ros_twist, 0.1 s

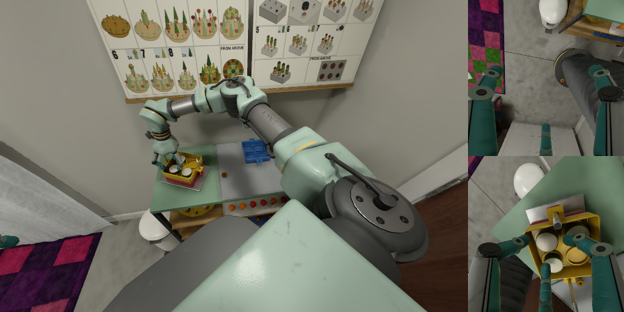R 582 -111 110, -1 7 -100, -15 -99 -7, 60, tips 0 -37 147, 34 20 146, -32 18 146. L 369 289 336, 0 0 -100, 19 -98 0, 142, tips 0 82 147, 71 -41 147, -71 -41 147. Base. Head -39 48. Camera 88 -49 633, 52 -42 -75, -63 -78 0

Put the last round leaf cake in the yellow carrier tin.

right_twist: {linear: {x: -0.003, y: 0.002, z: 0.010}, angular: {x: 0.00, y: 0.00, z: 0.00}}
right_gripper: {position: 0.059}
right_thumb: {thumb_x: 0.000, thumb_y: 0.000, thumb_z: 0.000}
right_index: {index_x: 0.000, index_y: 0.000, index_z: 0.000}
right_middle: {middle_x: 0.000, middle_y: 0.000, middle_z: 0.000}
left_twist: {linear: {x: 0.000, y: 0.000, z: 0.000}, angular: {x: 0.00, y: 0.00, z: 0.00}}
left_gripper: {position: 0.142}
left_thumb: {thumb_x: 0.000, thumb_y: 0.000, thumb_z: 0.000}
left_index: {index_x: 0.000, index_y: 0.000, index_z: 0.000}
left_middle: {middle_x: 0.000, middle_y: 0.000, middle_z: 0.000}
cmd_vel: {linear: {x: 0.000, y: 0.000}, angular: {z: 0.00}}
head: {pan: 0.00, tilt: 0.00}
